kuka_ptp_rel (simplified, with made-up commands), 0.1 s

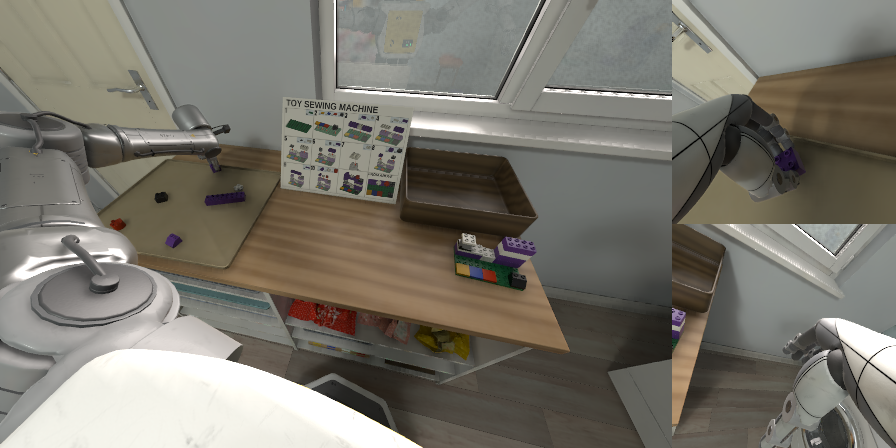R joints 36 125 -38 118 -84 48 -140, 464 -468 248, 0 0 -100, 97 -26 0, 104, tips 9 -10 133, 25 112 135, 7 113 135, -11 113 131. L joints 53 86 -76 77 59 -52 83, 618 761 45, 0 0 -100, -50 -87 0, 25, tips 15 -30 134, 25 -71 135, 7 -71 135, -11 -44 65. Torso joints 638. Base. Head 24 48. Camera 126 33 534, 61 27 -74, 41 -91 0

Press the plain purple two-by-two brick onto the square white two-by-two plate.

R: PTP_REL {A1 0.02, A2 -0.05, A3 0.13, A4 -0.08, A5 0.07, A6 0.17, A7 -0.06}
L: PTP_REL {A1 0.55, A2 1.19, A3 -0.18, A4 4.50, A5 -1.33, A6 -1.40, A7 2.15}
L: GRIP(10.7)
L: SET_middle({middle_x -0.2, middle_y 0.9, middle_z -0.8})
L: SET_ring({ring_x 0.0, ring_y -0.1, ring_z -0.9})
SET_torso({t1 -0.8})
